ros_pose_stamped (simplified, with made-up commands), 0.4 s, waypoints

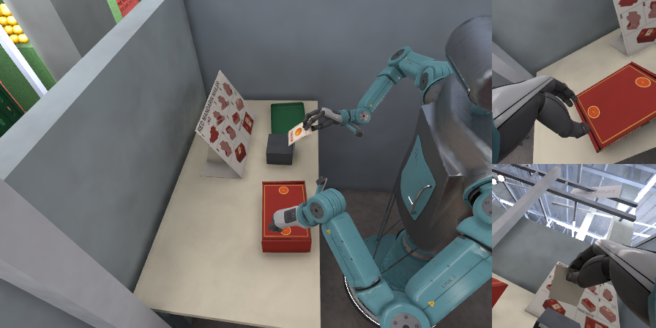R 464 -251 185, 80 43 -42, 47 -2 88, 0, tips 15 46 123, 21 55 125, 4 58 124. L 511 167 166, -11 -27 -96, -98 -11 14, 50, tips 15 -14 124, 21 -79 125, 4 -79 126. Base. Camera 497 624 952, 17 -65 -74, -98 -15 -10
right_pose: {position: {x: 0.4641, y: -0.2505, z: 0.1847}, orientation: {x: 0.515, y: 0.666, z: 0.492, w: 0.220}}
right_gripper: {position: 0.0000}
right_thumb: {thumb_x: 0.0149, thumb_y: 0.0456, thumb_z: 0.1232}
right_index: {index_x: 0.0209, index_y: 0.0551, index_z: 0.1249}
right_middle: {middle_x: 0.0041, middle_y: 0.0585, middle_z: 0.1243}
left_pose: {position: {x: 0.5109, y: 0.1674, z: 0.1664}, orientation: {x: 0.743, y: -0.653, z: 0.049, w: 0.139}}
left_gripper: {position: 0.0499}
left_thumb: {thumb_x: 0.0148, thumb_y: -0.0144, thumb_z: 0.1244}
left_index: {index_x: 0.0215, index_y: -0.0793, index_z: 0.1250}
left_middle: {middle_x: 0.0038, middle_y: -0.0793, middle_z: 0.1256}
base: {forward: 0.0000, left: 0.0000, turn_left: 0.000}

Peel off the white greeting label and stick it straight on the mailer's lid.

right_pose: {position: {x: 0.4890, y: -0.1506, z: 0.1877}, orientation: {x: 0.520, y: 0.651, z: 0.515, w: 0.201}}
right_thumb: {thumb_x: 0.0170, thumb_y: 0.0576, thumb_z: 0.1180}
right_index: {index_x: 0.0202, index_y: 0.0452, index_z: 0.1209}
right_middle: {middle_x: 0.0042, middle_y: 0.0548, middle_z: 0.1227}
left_pose: {position: {x: 0.5111, y: 0.1676, z: 0.1662}, orientation: {x: 0.743, y: -0.653, z: 0.049, w: 0.139}}
left_gripper: {position: 0.0496}
left_thumb: {thumb_x: 0.0148, thumb_y: -0.0149, thumb_z: 0.1245}
left_middle: {middle_x: 0.0038, middle_y: -0.0795, middle_z: 0.1257}
base: {forward: 0.0000, left: 0.0002, turn_left: 0.000}
